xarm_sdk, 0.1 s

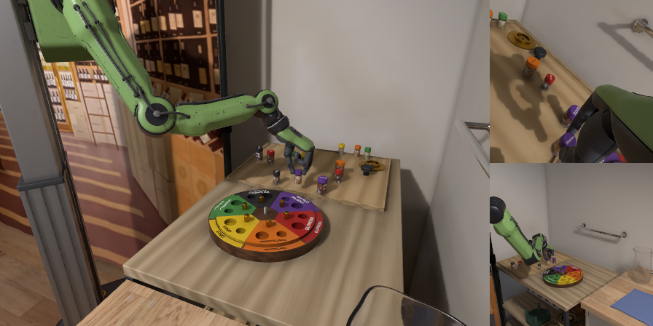R 558 -397 75, 0 0 -100, 76 -65 0, 8, tips 15 30 124, 16 62 126, 6 44 68, -10 40 59. Base. Camera 52 -1063 444, 41 83 -38, 89 -45 -2
arm.set_servo_cartesian([558.4, -396.7, 74.6, -179.9, 0.3, 49.2])
arm.set_gripper_position(68)
arm.move_thumb(15.0, 30.1, 124.3)
arm.move_index(15.8, 61.8, 125.8)
arm.move_middle(6.5, 43.7, 68.1)
arm.move_ring(-10.0, 40.3, 59.4)
base.move(0.0, 0.0, 0.0)

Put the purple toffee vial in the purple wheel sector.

arm.set_servo_cartesian([524.1, -421.3, 91.4, -179.9, 0.2, 40.2])
arm.set_gripper_position(0)
arm.move_thumb(16.0, 40.5, 121.5)
arm.move_index(16.5, 51.8, 122.8)
arm.move_middle(6.5, 43.7, 65.5)
arm.move_ring(-10.0, 40.8, 57.8)
